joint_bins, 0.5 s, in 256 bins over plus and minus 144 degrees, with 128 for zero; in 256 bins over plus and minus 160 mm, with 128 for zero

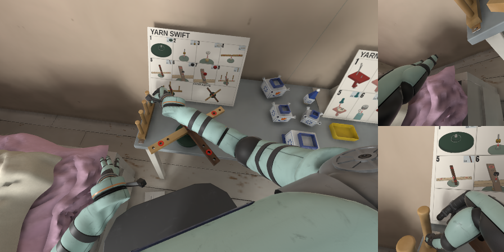R joints 32 11 -32 75 0 -49 118, 605 -45 82, 43 59 -68, 81 -59 0, 17, tips 12 19 104, 12 60 106, 5 37 62. L joints 1 24 -46 124 15 -115 98, 313 164 52, -4 13 -99, -96 -27 1, 25, tips 47 -87 63, 23 -121 81, 4 -129 85. Torso joints 279. Base. Camera 111 -16 671, 45 -20 -87, -33 -94 4

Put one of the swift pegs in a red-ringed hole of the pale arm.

130 126 128 122 126 131 129 52 128 128 128 128 128 128 128 128 128 128 128 128 128 128 128 128 77 128 128 128 128 128 128 128 128 128 128 128 128 128
